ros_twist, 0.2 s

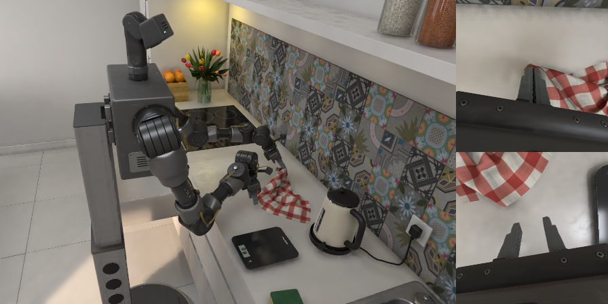R 486 -55 434, 24 0 -97, 1 -100 0, 36. L 737 156 434, 58 -15 -80, -24 -97 0, 2. Base. Camera -48 -1094 1323, 31 81 -50, 94 -33 6

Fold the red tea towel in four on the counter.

right_twist: {linear: {x: 0.000, y: 0.000, z: 0.000}, angular: {x: 0.00, y: 0.00, z: 0.00}}
right_gripper: {position: 0.036}
left_twist: {linear: {x: 0.011, y: 0.005, z: -0.036}, angular: {x: 0.02, y: 0.05, z: -0.05}}
left_gripper: {position: 0.000}
cmd_vel: {linear: {x: 0.000, y: 0.000}, angular: {z: 0.00}}
